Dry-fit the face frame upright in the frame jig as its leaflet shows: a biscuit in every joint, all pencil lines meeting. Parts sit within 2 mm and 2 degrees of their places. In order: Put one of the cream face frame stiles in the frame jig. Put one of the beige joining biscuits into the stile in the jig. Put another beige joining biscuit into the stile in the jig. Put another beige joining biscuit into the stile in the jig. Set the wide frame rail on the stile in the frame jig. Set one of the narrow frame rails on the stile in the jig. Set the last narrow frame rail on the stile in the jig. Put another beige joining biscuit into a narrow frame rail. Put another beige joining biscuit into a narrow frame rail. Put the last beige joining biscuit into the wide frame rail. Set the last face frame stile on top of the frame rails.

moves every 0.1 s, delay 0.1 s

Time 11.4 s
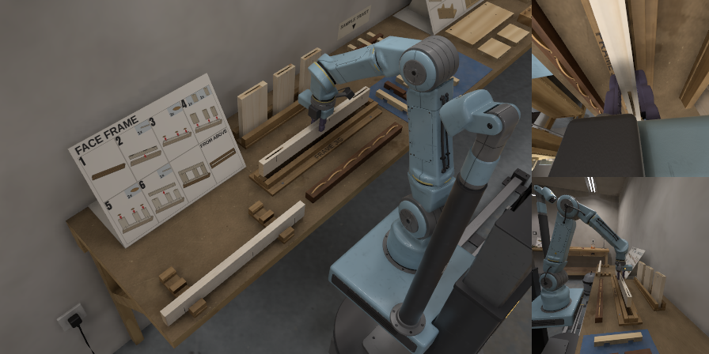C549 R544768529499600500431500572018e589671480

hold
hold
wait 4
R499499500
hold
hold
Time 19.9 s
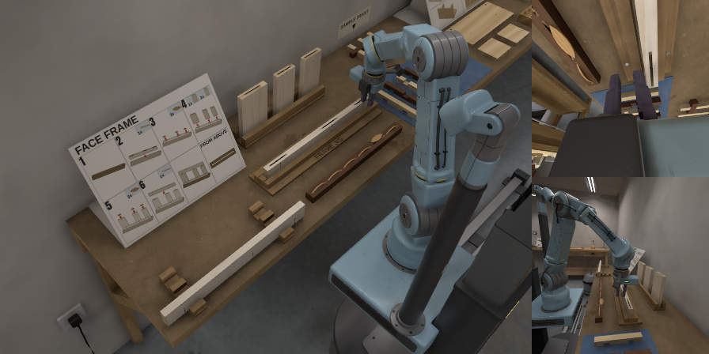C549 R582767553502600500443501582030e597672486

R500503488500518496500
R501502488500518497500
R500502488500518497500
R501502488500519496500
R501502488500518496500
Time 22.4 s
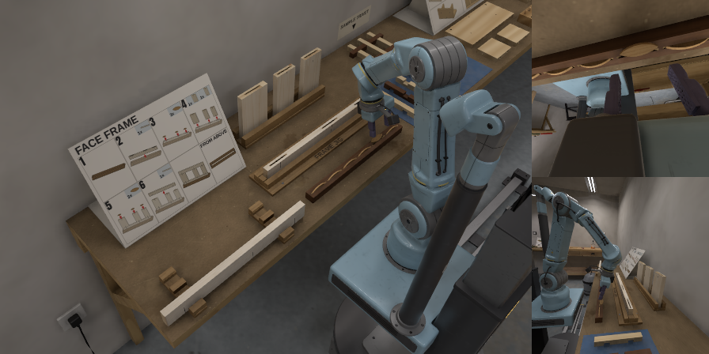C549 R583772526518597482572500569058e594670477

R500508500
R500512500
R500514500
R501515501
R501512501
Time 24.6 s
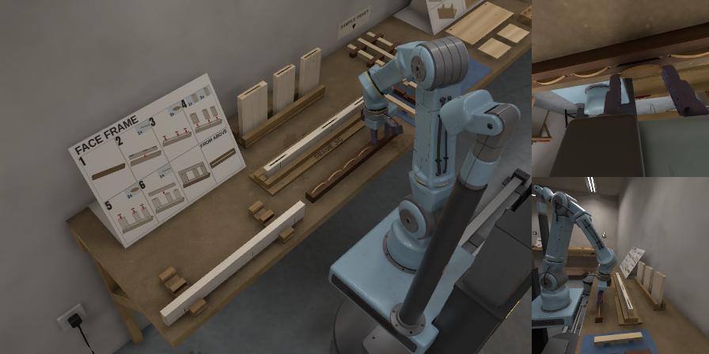C549 R585778524510599491572499570051e597669472

R508503491508500508500
R505502495505500505500
hold
hold
hold
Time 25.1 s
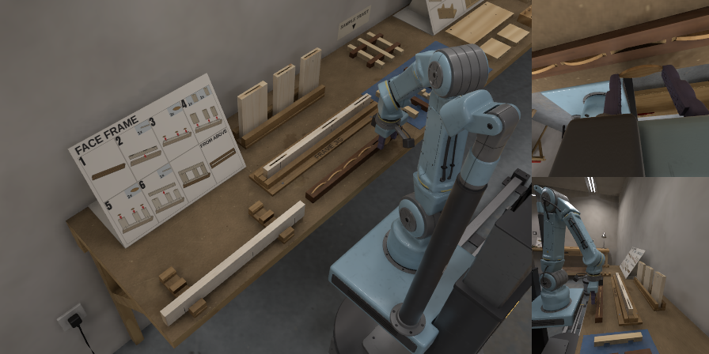C549 R588779521500600501572500570051e601667467

R499504500
R499508501
R499508501
R500507500
R500505500
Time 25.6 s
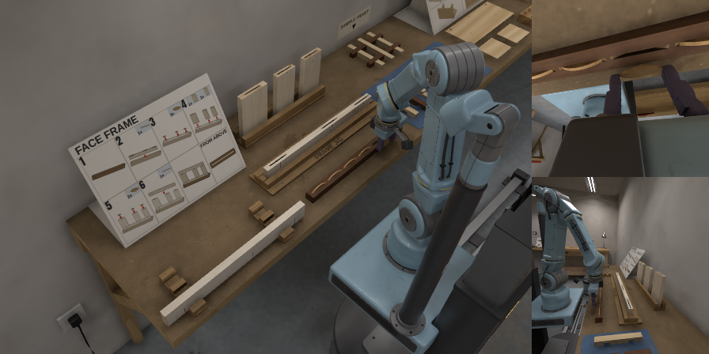C549 R588782521500600501572500570051e600668470

R499504501
R499504501
R499504501
R498504502
R498504502
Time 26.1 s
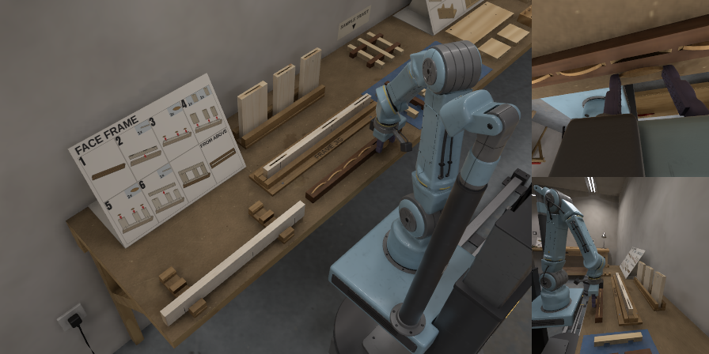C549 R588783521500600501572499569051e599668472

R498504502
R498504502
R498504501
R499504501
R499503501
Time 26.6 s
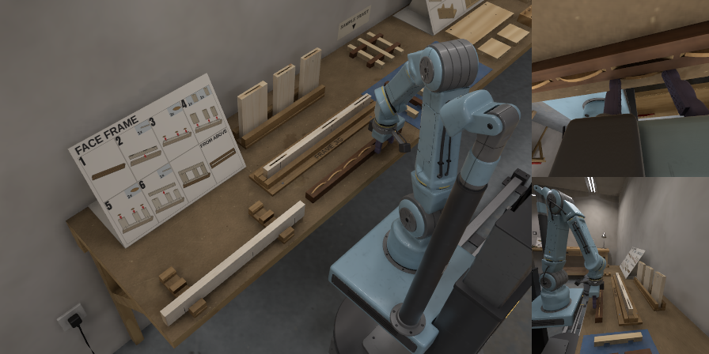C549 R587785522500600501572499569051e598669474

hold
hold
R500498500
R501494499
R502483498
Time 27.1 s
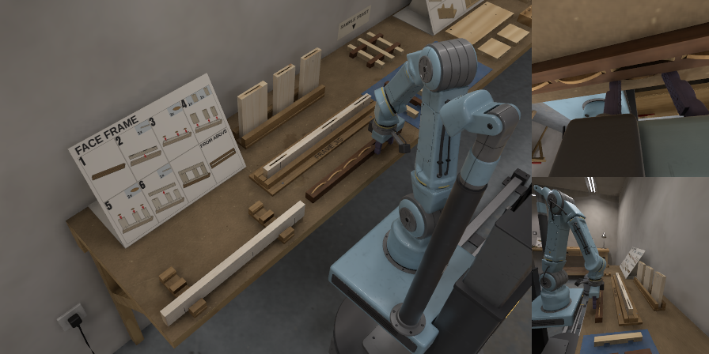C549 R587785522500600501572500569051e598668473

R501472500
R494467508502500502500
R488469518504500504500
R494478529504500504500
R504488537503500504500
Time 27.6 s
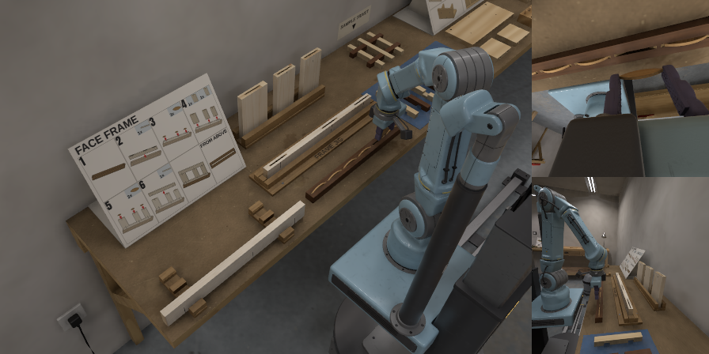C549 R585770527496600505572499570051e602667464

R509492542503500504500
R507493541504500504500
R496495538505500504500
R484498535506500505500
R475501533506500506500
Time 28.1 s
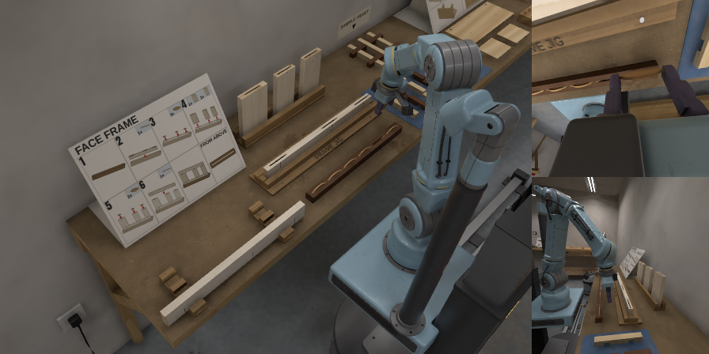C549 R585766548488599512572500570051e599669477

R473505530506500505500
R477509523504500503500
R484510515502500502500
R492506507
R497502501
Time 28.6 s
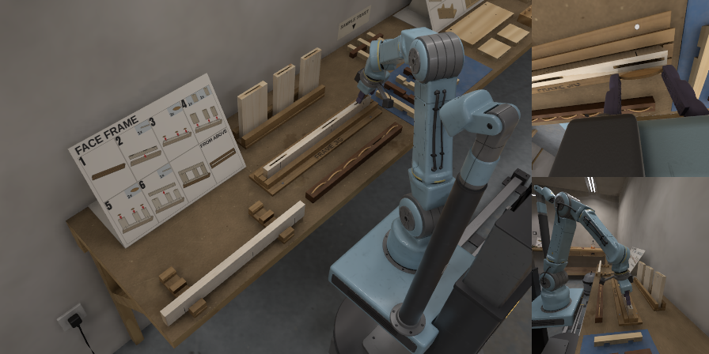C549 R574769561482597519571500570051e595673486

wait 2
R500500500
hold
R500501500
R501503500501501500500
R501505500
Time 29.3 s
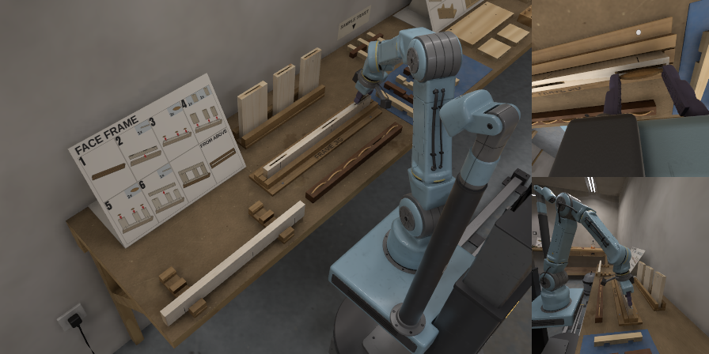C549 R574770561482596520572499570051e595673486

R500504500
R500503501499500499500
R500503500498500498500
R500503500496500496500
R500503500492500493500
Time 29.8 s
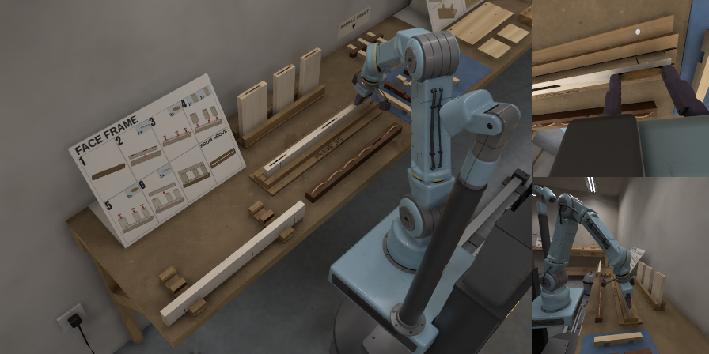C549 R574772561485597517572499569051e593674488

R500502501493500493500
R500501501497500496500
R500501500499500499500
hold
R500500500
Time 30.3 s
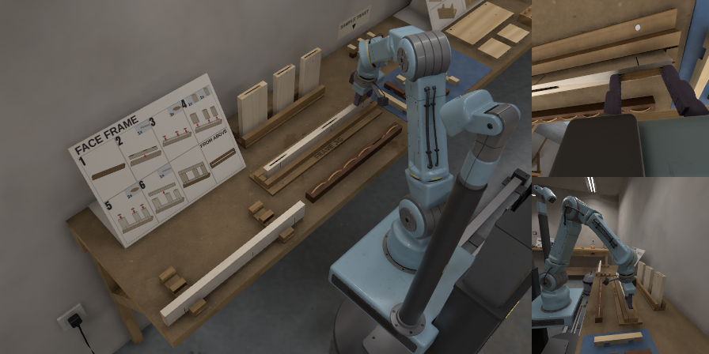C549 R574772562492599510572499569051e590675491

R500501499499500499500
R500501499496500496500
R500501499495500496500
R500501499497500498500
R500501499
hold
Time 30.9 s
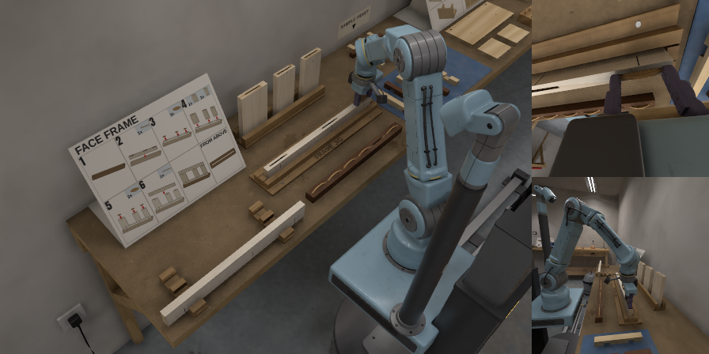C549 R574772561496600505572499569051e588676492

hold
hold
R500501499500500500510
R500501499500500500508
hold
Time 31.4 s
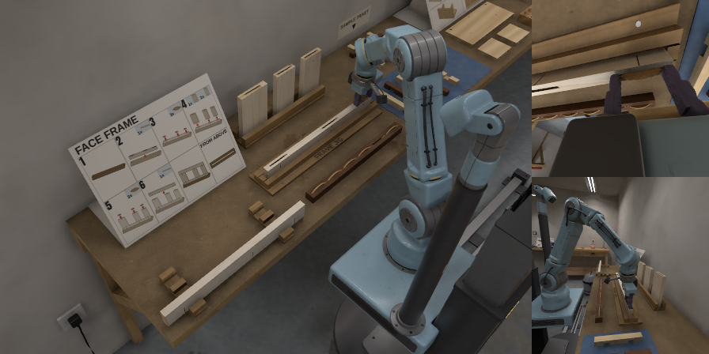C549 R574772561496600505572499569060e588676492

hold
hold
R498500499
R498496498
R498489499
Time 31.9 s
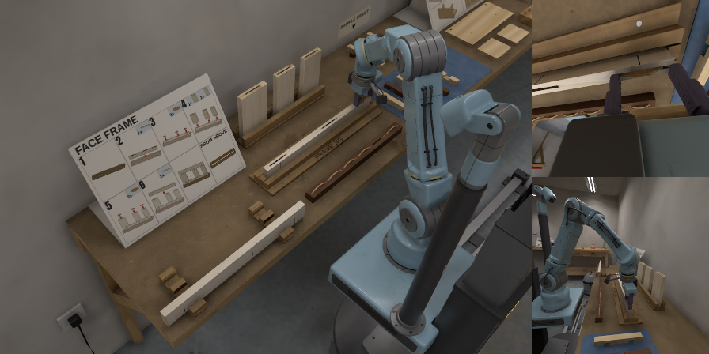C549 R574772561496600505572499569059e589676491

R499484500
R500484500
R500488500
hold
R500499500
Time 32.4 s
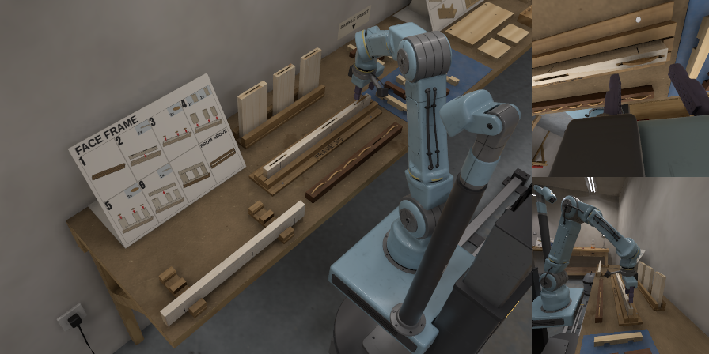C549 R573765561496600505572499569059e590674488

hold
hold
R499497494500492500460
R498494487500484499460
R498493483500482499460
R497495482499482499470
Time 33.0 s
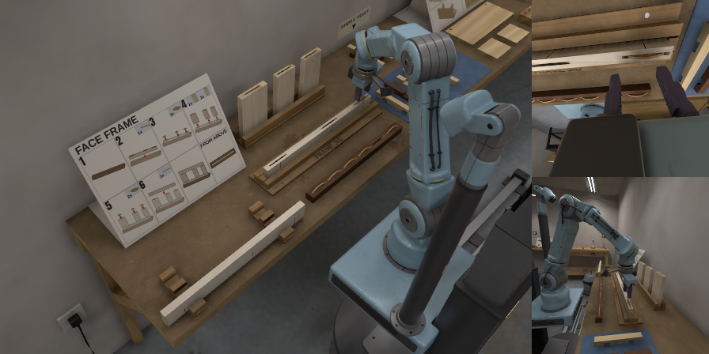C549 R573763556496600504558498582031e592672484

R496497478499481499500
R496499474500481500500
R496501473500481500500
R496501473500482499500
R495502473500482499500
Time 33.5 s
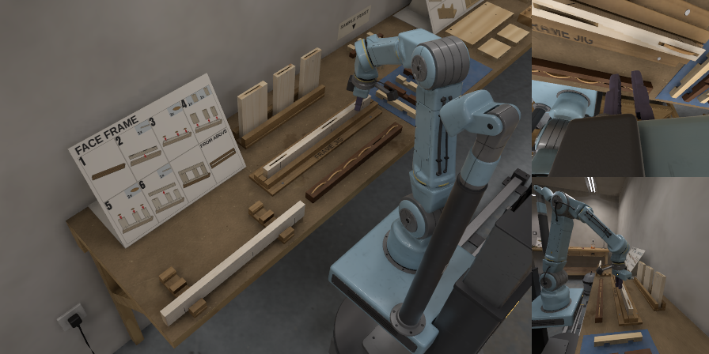C549 R571763542497600503525498597014e596669475

R495503472500482499500
R495504473500482499500
R496504472500481499500
R496505473499481500500
R496506473499482500500
